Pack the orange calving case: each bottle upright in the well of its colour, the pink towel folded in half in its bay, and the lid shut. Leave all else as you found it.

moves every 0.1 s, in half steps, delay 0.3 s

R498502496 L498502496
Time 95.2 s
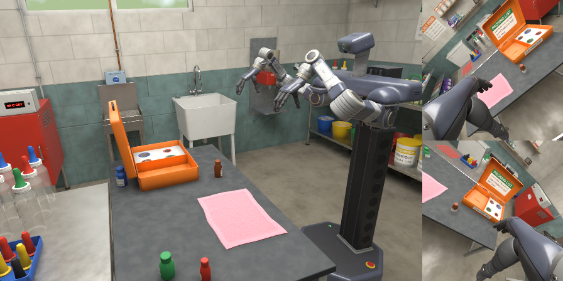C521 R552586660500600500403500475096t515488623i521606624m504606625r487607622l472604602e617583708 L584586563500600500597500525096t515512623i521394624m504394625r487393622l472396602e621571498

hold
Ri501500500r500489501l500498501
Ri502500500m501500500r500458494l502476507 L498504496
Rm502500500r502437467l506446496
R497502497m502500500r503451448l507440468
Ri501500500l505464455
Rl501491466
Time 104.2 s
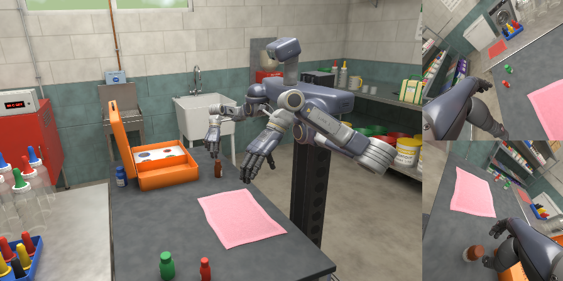C521 R500652587500600500478500403047t515516624i524578625m506578625r490540566l479539560e541624676 L532605444503600501586497550096t515512623i521394624m504394625r487393622l472396602e621594440

hold
hold
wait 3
R507500501
hold
R506500502
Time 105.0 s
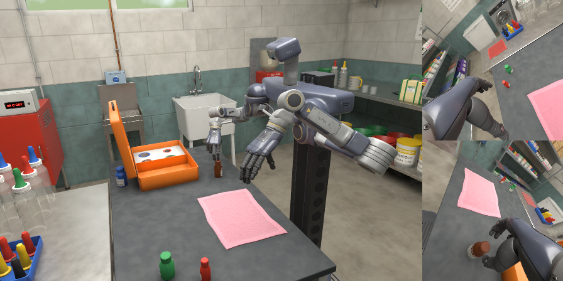C521 R502655589500600500483500401047t515516624i524578625m506578625r490540566l479539560e546625676 L532605444503600501586497550096t515512623i521394624m504394625r487393622l472396602e621594440

R504500501
hold
hold
R504512498t500506500i500495500m500496500
R504524498
R503534500i500495500m500496500
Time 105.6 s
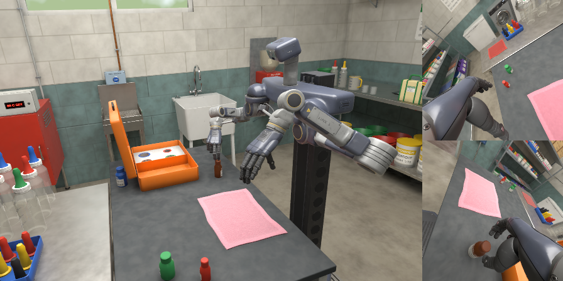C521 R502655589500600500483500401047t515516624i524578625m506578625r490540566l479539560e547626677 L532605444503600501586497550096t515512623i521394624m504394625r487393622l472396602e621594440

R503538500t500504500i500496500m500496500
R503530500i500496500m500496500
R503516500t500503500i500496500m500496500
R503506500t500503500i500496500m500496500
R503504500t500504500i500496500m500496500
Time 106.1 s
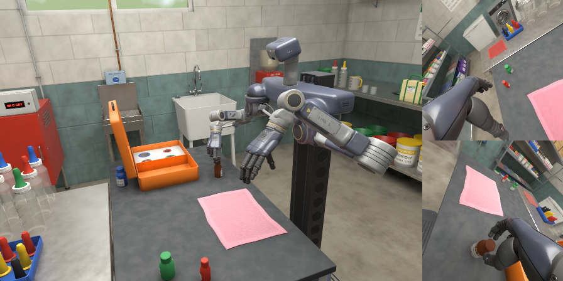C521 R502662589500600500483500401036t515522624i524572625m506573625r490540566l479539560e550629676 L532605444503600501586497550096t515512623i521394624m504394625r487393622l472396602e621594440

Ri500495500m500496500
Rt500504500i500495500m500499500
Rt500506498i500498499m500498499r500500499
Rt501514496i499495498m500495498r500500497l501500497
R503500500t502519494i498492497m500491497
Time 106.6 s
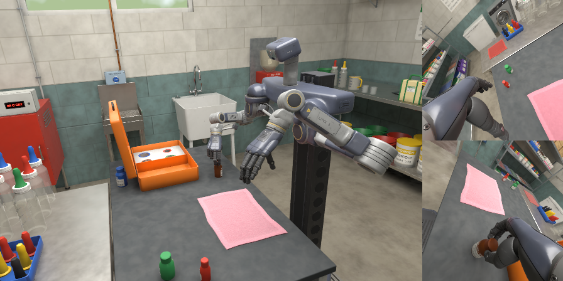C521 R502664589500600500483500401026t515526624i524566625m506567625r490540566l479539560e551630675 L532605444503600501586497550096t515512623i521394624m504394625r487393622l472396602e621594440

R503488500r500500497
R500474500500502500500i499490497m500491497r500500497l501500497
R487454502500508500500m500491497r500500497
R472436508500514500500r500500497l500500498
R454426514500524500500t501518495r500500497l500500498e448456508
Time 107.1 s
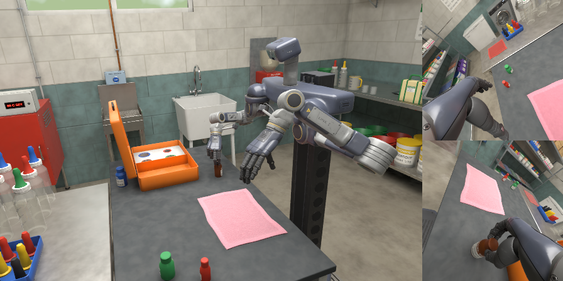C521 R502663589500600500483500401023t516528624i523565625m506567625r490540563l479539557e551630675 L532605444503600501586497550096t515512623i521394624m504394625r487393622l472396602e621594440

R442422519500530500500e445446509
R432430521502532501500e446452504
R422444523502532501500r499501498l500501499e449460498
R413466526499532502500e454470492
R406484530499534502500e458478491
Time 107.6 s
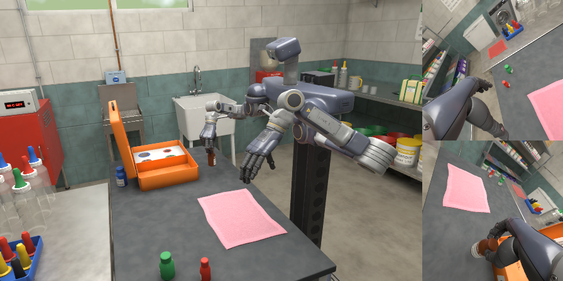C521 R492646592500600500466500406022t516528624i524565625m506567625r491540558l479539553e541620678 L532605444503600501586497550096t515512623i521394624m504394625r487393622l472396602e621594440

R402494532500534500500r500502499l500501499e455482488
R399500532502532501500e450482484
R399502532502532501500e449484480
R401500534502534501500e447486476
R399500532500534503500e447486473
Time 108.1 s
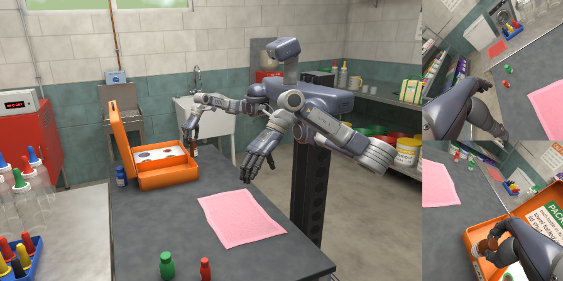C521 R467637600501600500439500421022t516528624i524565625m506567625r490541557l478540552e531611677 L532605444503600501586497550096t515512623i521394624m504394625r487393622l472396602e621594440

R400500531500532503500e441482468
R400500531502532501500e437480463
R399500532502534501500e437482457
R399500532500534503500e438482453
R402502532500532503500
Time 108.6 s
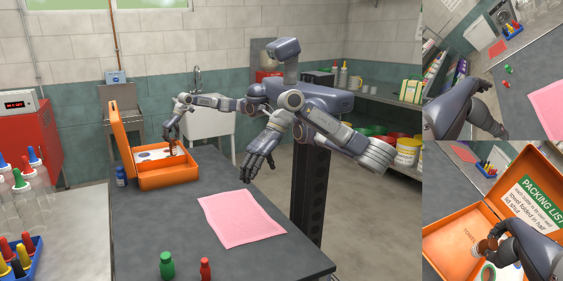C521 R438637609501600499417500444022t516528624i524565625m506567625r490542556l478541551e519606671 L532605444503600501586497550096t515512623i521394624m504394625r487393622l472396602e621594440

R406504530503530503500
R414510527503528503500
R434526522502520501500
R456538515502512501500
R477538509502506501500
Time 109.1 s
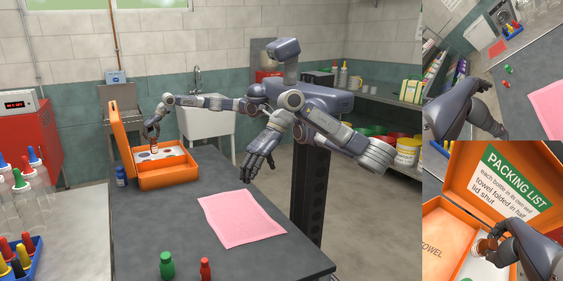C521 R409637618501600499404500472022t516528624i524565625m506567625r490542556l478541551e505601660 L532605444503600501586497550096t515512623i521394624m504394625r487393622l472396602e621594440

R495528503
R503514500
hold
hold
hold
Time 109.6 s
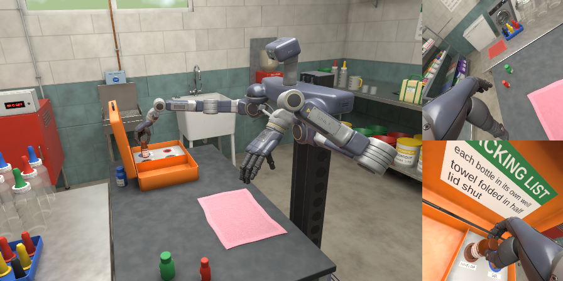C521 R397645622501600500402501482022t516528624i524565625m506567625r490542556l478541551e498603652 L532605444503600501586497550096t515512623i521394624m504394625r487393622l472396602e621594440

hold
hold
Rt502518495r500501499l500501500
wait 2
R508506496
R510516495e493506486
R510528495e492510485
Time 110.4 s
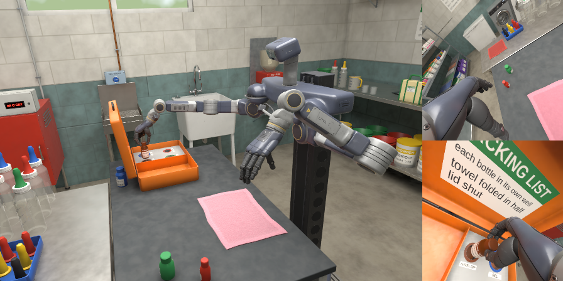C521 R397646622500600500402500482022t516528624i524565625m506567625r490543556l478542551e498604652 L532605444503600501586497550096t515512623i521394624m504394625r487393622l472396602e621594440

R510534495
R508540496
R507544498t502513496i498493498m500493497
R505540497t501505499i499498499m500497499
R504532498t500499500i500501500m500501500
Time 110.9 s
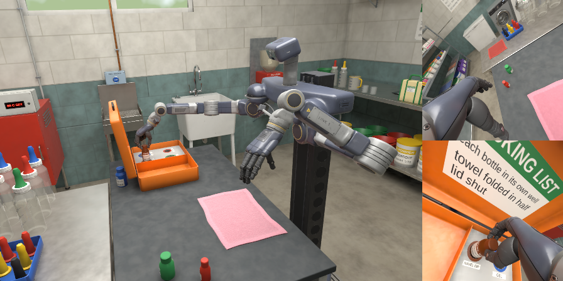C521 R398652621500600500402500482022t516528624i524565625m506567625r490543556l478542551e499606653 L532605444503600501586497550096t515512623i521394624m504394625r487393622l472396602e621594440

R506516500t499498500i501502500m500503500
R507504498t499497500i500503500m500504500
Rt500496500i500504500m500504500
Rt500493500i500508500m500506500r500498504l501498502
Rl500499503
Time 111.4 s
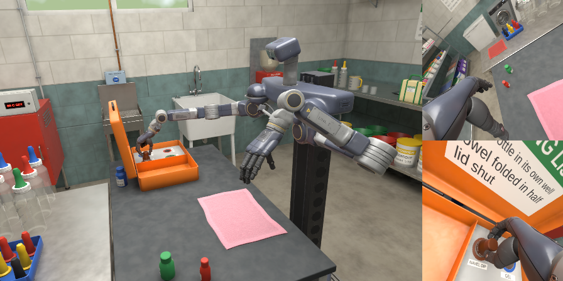C521 R398662621500600500402500482026t516526624i524567625m506568625r490543556l478542551e500611652 L532605444503600501586497550096t515512623i521394624m504394625r487393622l472396602e621594440

R504500498t499496500m500503500r500498507l501498505
R504498498i499502500r500500504l500499503
R505488497r500500502
R507474495t500496500i500504500m500504500r500500502l500500502
R510462485500498500500t500495500m500505500
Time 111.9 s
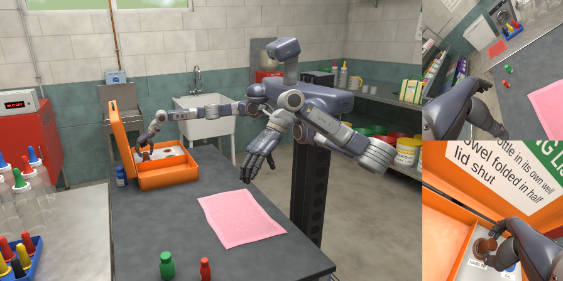C521 R398662621500600500402500482041t516519624i524575625m506575625r490541560l478540554e500611652 L532605444503600501586497550096t515512623i521394624m504394625r487393622l472396602e621594440

R516456469500496500500r500500502e489478488
R524464444499494502500r500500502l500500502e485478487
R532478422500494500500e487492481
R536490408500494500500l501500501e481498473
R537498400500492500500
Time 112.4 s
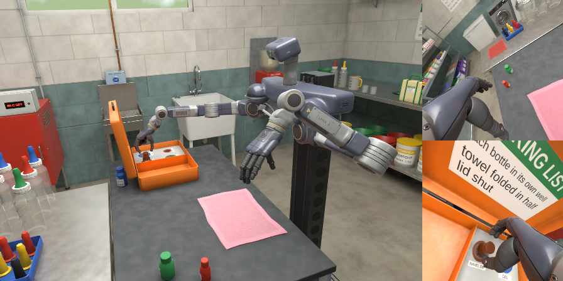C521 R399654618500600500402500481051t515514624i524579625m506580625r490541564l478539558e500608653 L532605444503600501586497550096t515512623i521394624m504394625r487393622l472396602e621594440

R540500400500492500500
R541500399500492500500
R539502399500492500500e472500453
R539502399500492500500e470496448
R539500399500492500500e470498443
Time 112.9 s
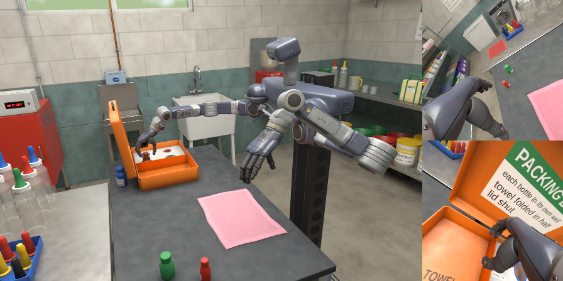C521 R408651593500600500403500474052t515513624i524579625m506580625r490541566l479539559e497606650 L532605444503600501586497550096t515512623i521394624m504394625r487393622l472396602e621594440

R541500399500492500500e471502439
R540498400500492500500e474498438
R540500400500492500500e476502435
R539500399500492500500e477502428
R539500399500492500500e480498425
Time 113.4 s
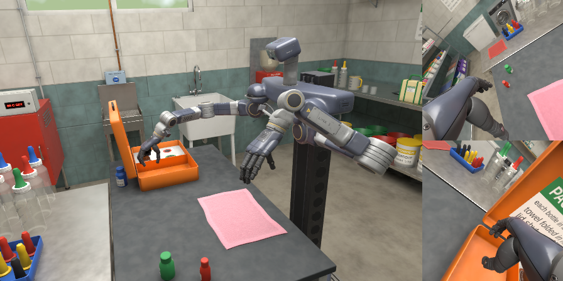C521 R418651566500600500406500467052t515513624i524579625m506580625r490541566l479539559e491605639 L532605444503600501586497550096t515512623i521394624m504394625r487393622l472396602e621594440

R537500400500492500500e484502420
R540500400500492500500e488502419
R540500400499492502500e490498416
R539500399499494502500
R539500399500494500500
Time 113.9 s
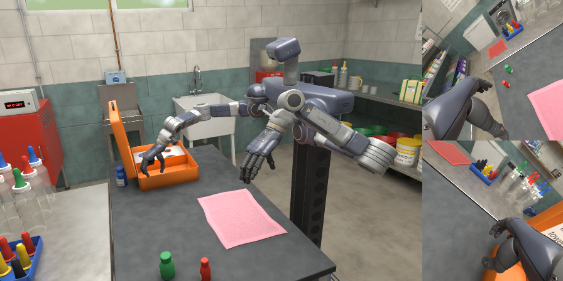C521 R428651538500600501408500460052t515513624i524579625m506580625r490541566l479539559e486603621 L532605444503600501586497550096t515512623i521394624m504394625r487393622l472396602e621594440

R540500400500492500500
R540500400500492500500e513498404
R540500400499492502500e519494403
R539500402499492502500e528498403
R539502405500492500500e538504403
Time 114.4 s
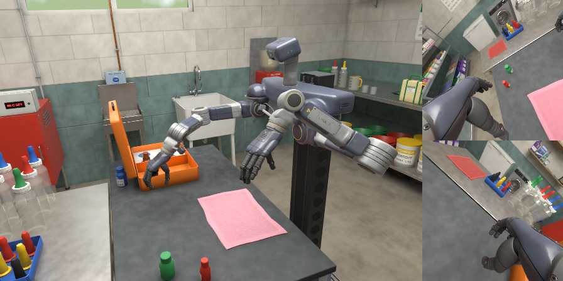C521 R438651510500600500411500454052t515513624i524579625m506580625r490541566l479539559e485603599 L532605444503600501586497550096t515512623i521394624m504394625r487393622l472396602e621594440

R537510413500494500500e544508408
R534518426499494502500e542508417
R524520450
R515518473
R509512489
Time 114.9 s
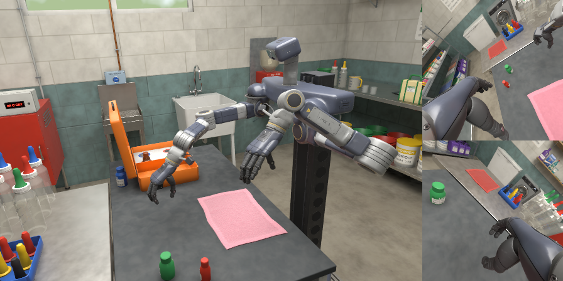C521 R448652484501600501415501448052t515513624i524579625m506580625r490541566l479539559e493601574 L532605444503600501586497550096t515512623i521394624m504394625r487393622l472396602e621593440

hold
hold
hold
B502503502
B509512508
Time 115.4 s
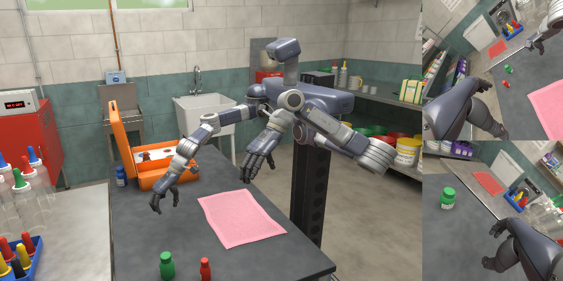C521 R451656476500600500416500446052t515513624i524579625m506580625r490541566l479539559e498602566 L532605444503600501586497550096t515512623i521394624m504394625r487393622l472396602e621594440

B517526516
B525538522
B530544526
R512496505 B530544528
B526540527
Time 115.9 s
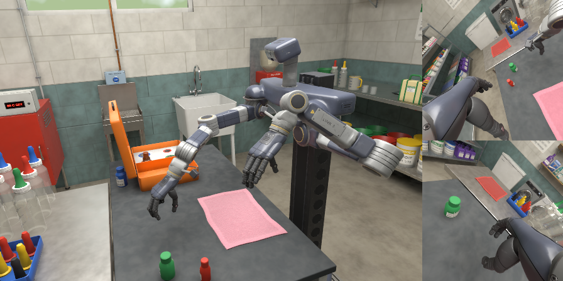C521 R451656463500600500418500443052t515513624i524579625m506580625r490541566l479539559e496602558 L534605434503600500585497553096t515512623i521394624m504394625r487393622l472396602e623594434

B521532522
R486508507 B515521514
R493502505
R502494507
hold
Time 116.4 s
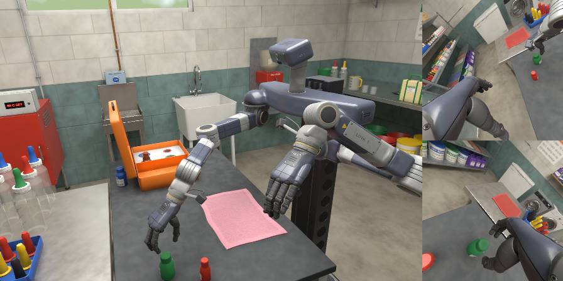C521 R457656424500600500423500436052t515513624i524579625m506580625r490541566l479539559e492603522 L542605402503600502579497561096t515512623i521394624m504394625r487393622l472396602e628593410

R505494507
hold
hold
hold
hold
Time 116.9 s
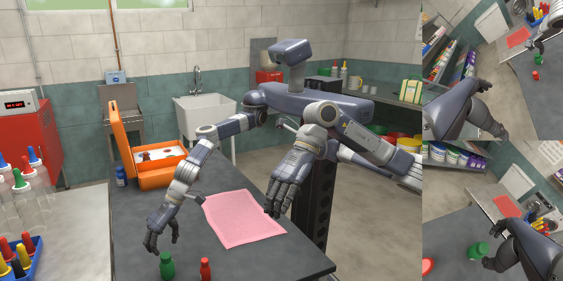C521 R457655423500600500423500436052t515513624i524579625m506580625r490541566l479539559e492603518 L542604402503600501579497561096t515512623i521394624m504394625r487393622l472396602e629593408

hold
hold
R500500506
R502504507
R501508511
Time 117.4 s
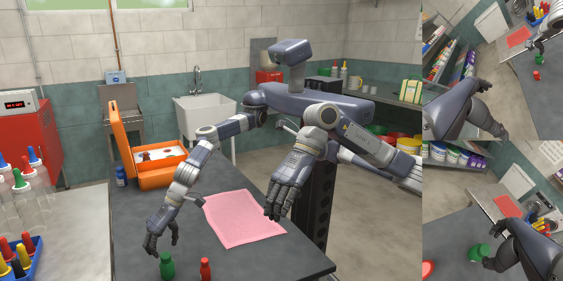C521 R457656422500600500423500436052t515513624i524579625m506580625r490541566l479539559e492603517 L542605401503600501579497561096t515512623i521394624m504394625r487393622l472396602e629593408

R498514514t500504500i500496500m500496500
R501524511t500505500i500495500m500495500
R502534507t500505500i500495500
R502534504t500504500i500496500m500496500
R500530503t500504500i500496500m500496500
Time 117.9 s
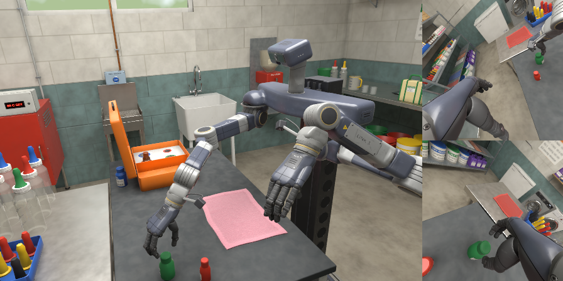C521 R456659424500600500423500436048t515515624i524577625m506578625r490541566l479539559e491604519 L542605401503600501579497561096t515512623i521394624m504394625r487393622l472396602e629593408

R500516503t500504500i500496500m500496500
R502506504t500504500i500496500m500496500
R503502503t500504500i500496500m500496500
Rt500504500i500501500m500496500
Rt500499500m500496500
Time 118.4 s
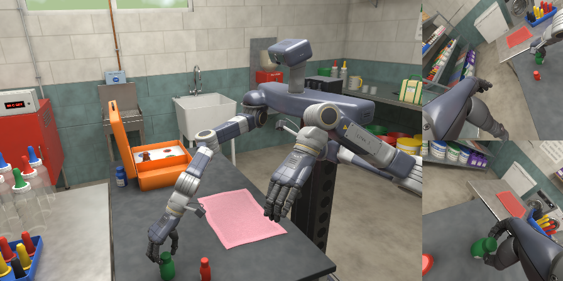C521 R456666424500600500423500436034t515522624i524571625m506572625r490541566l479539559e492608519 L542605401503600501579497561096t515512623i521394624m504394625r487393622l472396602e629593408

Rt500503500i499498500m500499500
Rt501510497i499494499m500496498r500500498l500500499
Rt501512497i499494499r500500497l500500497
Rt500510498
Rt500511498i499494499m500495499r500500497l501500498
R500498506t501513497m500494498r500500497l501501498
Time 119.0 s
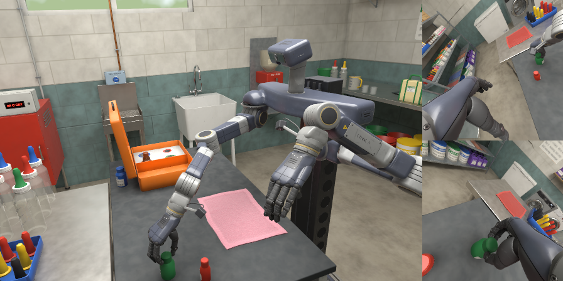C521 R457667424500600500423500436029t515524624i524569625m506568625r490541565l479539559e492608519 L542605401503600501579497561096t515512623i521394624m504394625r487393622l472396602e629593408

R498496506i499493499l501501498
R498498506t501515497i499492498m500493498r500500497l500500498
Rl500500498
Rt502515496r499501497l500500498
Rt502516496m499493498l500501498
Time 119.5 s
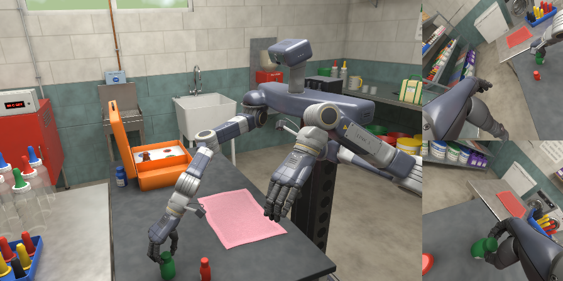C521 R456667424500600500423500436028t515525624i523568625m507568625r490541561l479540555e492608519 L542605401503600501579497561096t515512623i521394624m504394625r487393622l472396602e629593408

R502492504m499492497
R500482506t502517495i499491498r500501498l500501499
R500468513
R498448527r500501499
R495432546t502519495i499490497m500491497e461468546
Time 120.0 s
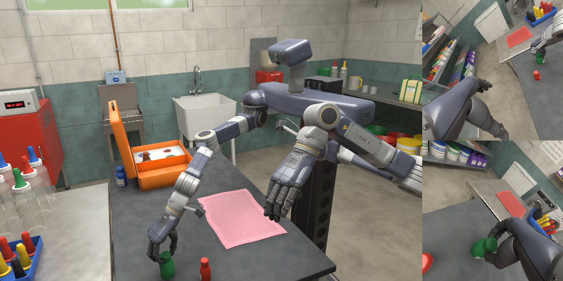C521 R456666425500600500423500436028t515525624i523568625m506568625r490541557l479541552e491608520 L542605401503600501579497561096t515512623i521394624m504394625r487393622l472396602e629593408

R494424566r500501500e454464561
R494426579e455466575
R491432587
R492446593
R490464599
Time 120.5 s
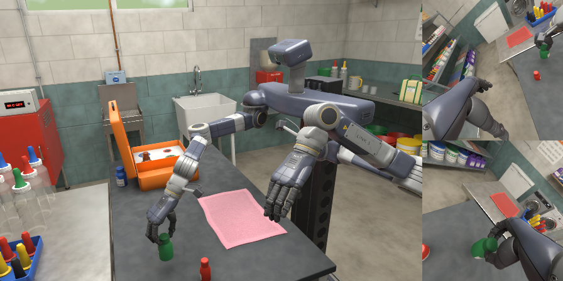C521 R455652434499600500423499436027t515525624i524568625m506568625r490542556l478542551e483602530 L542605401503600501579497561096t515512623i521394624m504394625r487393622l472396602e629593408

R489482606e477496596
R488492610e484500599
R488496613e492504606
R489500612e500510608
R489500612e508510601
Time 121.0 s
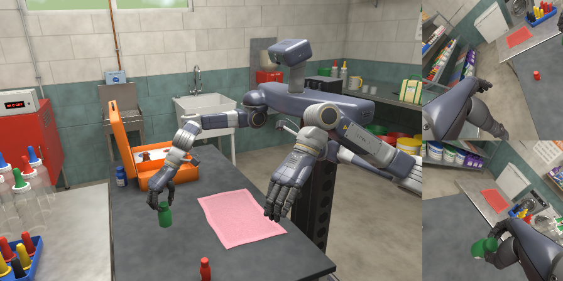C521 R452640459499600500423499436027t515525624i524568625m506568625r490543556l478542551e473598556 L542605401503600501579497561096t515512623i521394624m504394625r487393622l472396602e629593408

R488498610e516510598
R488500613e525512597
R489500612e534514599
R488500610e540512595
R488498610e547512590
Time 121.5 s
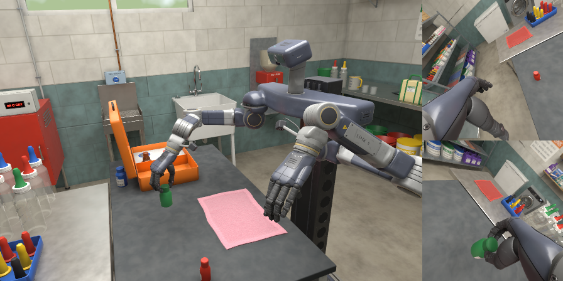C521 R448640489499600500423499436027t515525624i524568625m506567625r490543556l478542551e474600585 L542605401503600501579497561096t515512623i521394624m504394625r487393622l472396602e628593408

R488498610e554514585
R490498610e559512579
R490498610e564516573
R488500610e565516563
R488500610e566514556
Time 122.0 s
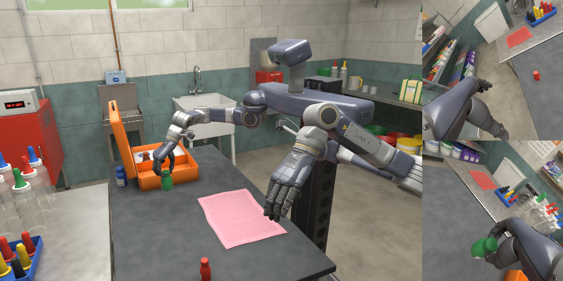C521 R445640520500600499423499436027t515525624i524568625m506567625r490543556l478542551e486604612 L542605401503600501579497561096t515512623i521394624m504394625r487393622l472396602e629593408

R489500609e563514546
R489498609e561512539
R488498610e558510534
R490500610
R489498609
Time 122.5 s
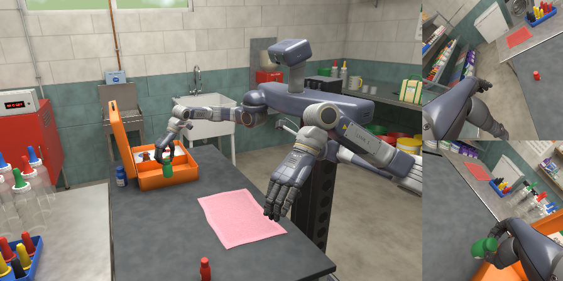C521 R441640550500600499423499436027t515525624i524568625m506567625r490543556l478542551e505608629 L542605401503600501579497561096t515512623i521394624m504394625r487393622l472396602e629593408

R489498609
R489498609e534502513
R489498609e528498511
R488498610e518496507
R489500609501500498500e512496505
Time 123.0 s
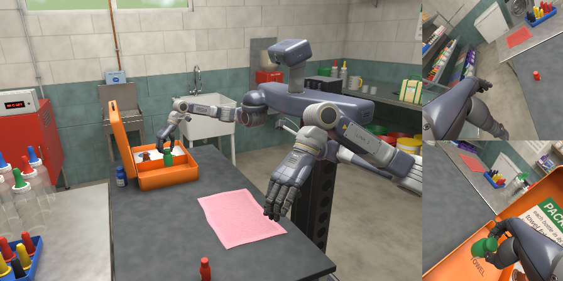C521 R437640580500600499423499436027t515525624i524568625m506567625r490543556l478542551e520613636 L542605401503600501579497561096t515512623i521394624m504394625r487393622l472396602e628593408

R490498610e507492504
R490500607e499490502
R490504602e493490499
R491512587e487494497
R494526566e491504495
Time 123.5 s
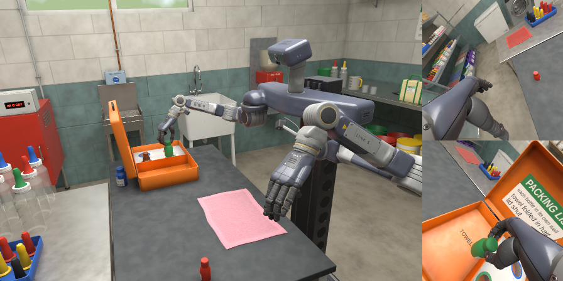C521 R434640611500600499423500436027t515525624i524568625m506567625r490543556l478542551e525612638 L542605401503600501579497561096t515512623i521394624m504394625r487393622l472396602e628593408

R496536544e494510495
R498532524
R502522510
R503510503
hold
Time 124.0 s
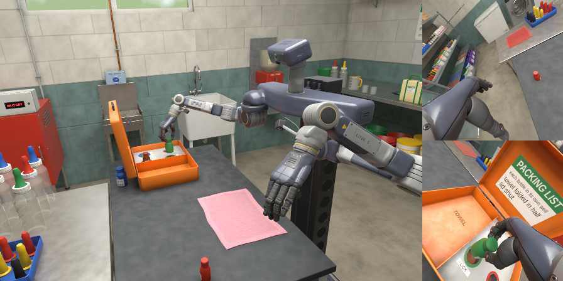C521 R431646632500600499423500436027t515525624i524568625m506567625r490543556l478542551e522611637 L542605401503600501579497561096t515512623i521394624m504394625r487393622l472396602e628593408

hold
hold
hold
R501496498
R503496497
hold
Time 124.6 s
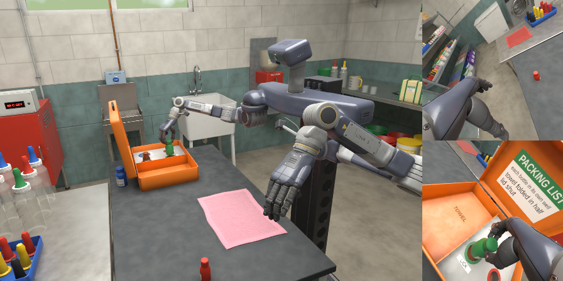C521 R431649633500600500423500436027t515525624i524568625m506567625r490543556l478542551e522613637 L542605401503600501579497561096t515512623i521394624m504394625r487393622l472396602e628593408

hold
R504506501
R503516503
R505528504
R503536503
R504540501
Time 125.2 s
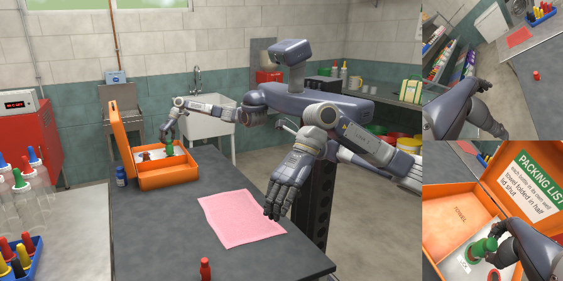C521 R431650633500600500423500436027t515525624i524568625m506567625r490543556l478542551e522613637 L542605401503600501579497561096t515512623i521394624m504394625r487393622l472396602e628593408

R503542500t501515496i499492498m500493498
R503538500t500505499i500497499m500498499e504516495
R501530498t500499500i500501500m500501500e503510497
R503516500t500498500i500502500m500502500e501506498
R503504500t500497500i500503500m500503500e500500500
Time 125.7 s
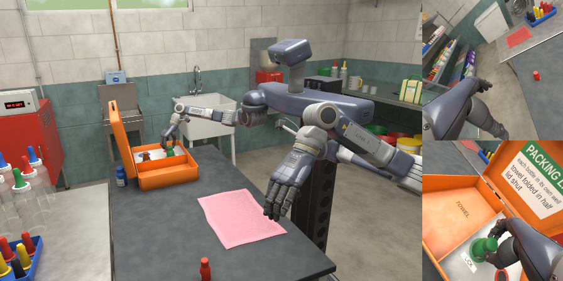C521 R431660634500600500423500436027t515525624i524568625m506568625r490543556l478542551e523619636 L542605401503600501579497561096t515512623i521394624m504394625r487393622l472396602e628593408

Rt500496500i500504500m500504500
Rt500493500i500507500m500508500r500499502l500499501
Rr500498506l501498505
Ri500504500r500499504l500499504
Rl500499502
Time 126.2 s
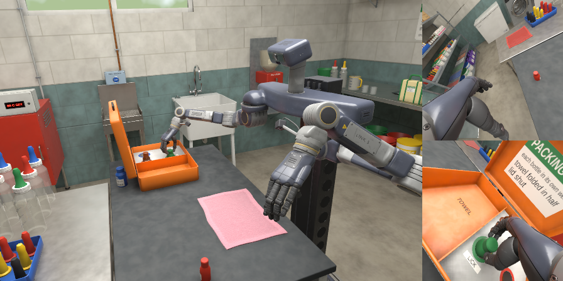C521 R432665634500600500423500436035t515521624i524572625m506571625r490543556l478542551e523620635 L542605401503600501579497561096t515512623i521394624m504394625r487393622l472396602e628593408

Rr500500502l500500502 Lr500502500
Li501500500m501500500r500520501l501508504
Rr500500502 Li502500500r501551487l503537506
Rr500500502l500500502 Li502500500m502500500r502561457l507561486
Rr500500502 Lr502539448l506551460
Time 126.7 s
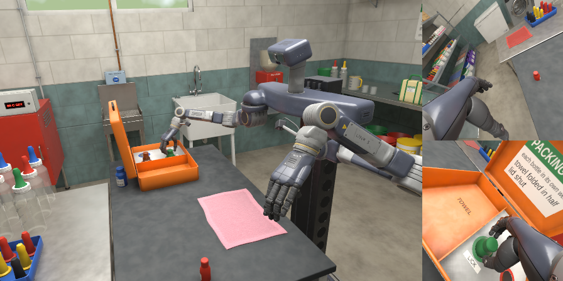C521 R432665634500600500423500436047t515516624i524578625m506578625r490541562l478540556e523620635 L542605401503600501579497561096t515512623i521394624m504394625r487395622l472396602e628593408

Rr500500502 Lr502513465l504524457
Rl501500501 Lr501501489l500504474
Rr500499501 Lr500500498l500499489
Lr500499496
R500488500l500499501
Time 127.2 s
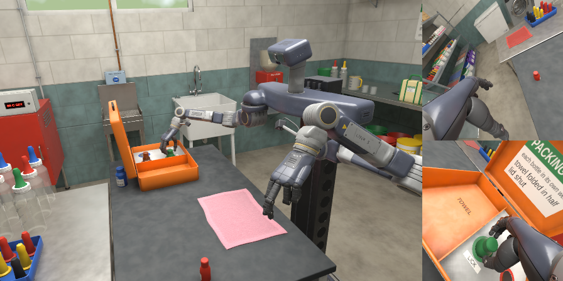C521 R432665634500600500423500436047t515516624i524578625m506578625r490541565l478540559e523620635 L542605401503600501579497561096t515512623i523394624m506394625r490460570l479462567e628593408

R503474497t500503500i500497500m500497500 Lr500500498
R503460484t501505500i499498500m500498500l500499500 Lr500500499
R503454469t500502500i500498500m500498500
R504464440t500506500i500497500m500497500l500500499
R503478416t500499500i500499500m500499500l500501500e509502502
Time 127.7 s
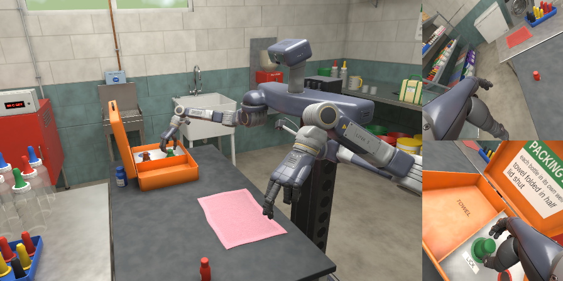C521 R432661633500600500423500436044t515517624i524576625m506576625r490540566l479539560e523619636 L542605401503600501579497561096t515512623i523394624m506394625r490460567l479461560e628593408

R503490400e506506500
R506496395i500501500m500501500e500508497
R507498393t500499500e497512495
R507498393e490508494
R510498393e482502493
